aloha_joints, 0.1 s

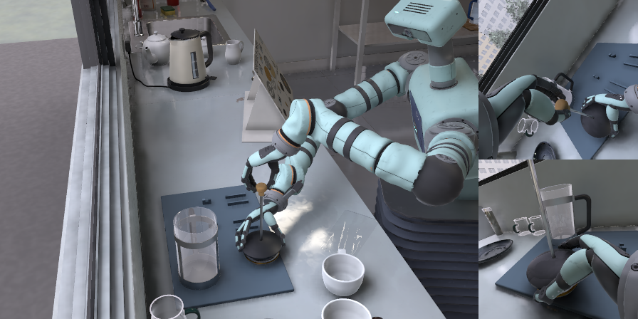R joints 95 -6 -80 45 47 -16 109, 536 346 40, -19 81 -55, 96 27 8, 81, tips 14 -13 101, 18 89 104, 4 90 105. L joints 101 98 -70 115 106 -85 76, 536 343 213, -1 1 -100, -99 -12 1, 19, tips 13 -24 104, 20 -53 105, 5 -56 105. Torso joints 151. Base. Camera 460 1330 889, 11 -85 -52, -99 -11 -2
[1.764, 1.711, -1.229, 1.999, 1.848, -1.475, 1.328, 0.23, 0.013, -0.024, 0.104, 0.020, -0.053, 0.105, 0.005, -0.056, 0.105, 1.658, -0.109, -1.401, 0.789, 0.818, -0.279, 1.894, 1.00, 0.014, -0.013, 0.101, 0.018, 0.089, 0.104, 0.004, 0.090, 0.105, 0.151, 0.000, 0.000, 0.000]

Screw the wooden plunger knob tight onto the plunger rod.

[1.667, 1.757, -1.170, 1.888, 2.089, -1.226, 0.570, 0.04, 0.014, -0.035, 0.100, 0.019, -0.047, 0.103, 0.005, -0.050, 0.103, 1.661, -0.110, -1.406, 0.786, 0.827, -0.277, 1.891, 0.93, 0.012, -0.011, 0.101, 0.016, 0.084, 0.105, 0.005, 0.085, 0.106, 0.151, 0.000, 0.000, 0.001]
